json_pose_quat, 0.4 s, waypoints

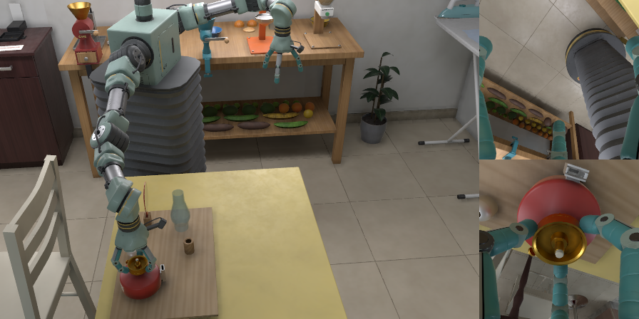R 292 -787 97, 1 0 -100, 24 -97 0, 54, tips 0 -35 146, 33 14 146, -28 19 145. L 537 83 336, 0 0 -100, 0 -100 0, 142, tips 0 82 147, 71 -41 147, -71 -41 147. Base. Camera 822 -1618 1107, -21 79 -57, 97 25 -1
{"right": {"position": [0.292, -0.787, 0.097], "rotation": [0.000, -0.993, -0.121, -0.004], "gripper": 0.054, "thumb": [0.000, -0.035, 0.146], "index": [0.033, 0.014, 0.146], "middle": [-0.028, 0.019, 0.145]}, "left": {"position": [0.537, 0.083, 0.336], "rotation": [0.001, -1.000, 0.000, 0.001], "gripper": 0.142, "thumb": [0.000, 0.082, 0.147], "index": [0.071, -0.041, 0.147], "middle": [-0.071, -0.041, 0.147]}, "base": [0.000, 0.000, 0.000]}

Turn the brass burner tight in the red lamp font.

{"right": {"position": [0.293, -0.788, 0.126], "rotation": [0.002, -0.984, -0.178, -0.004], "gripper": 0.065, "thumb": [0.000, -0.042, 0.146], "index": [0.036, 0.019, 0.146], "middle": [-0.034, 0.021, 0.146]}, "left": {"position": [0.537, 0.082, 0.336], "rotation": [0.000, -1.000, 0.000, 0.000]}}
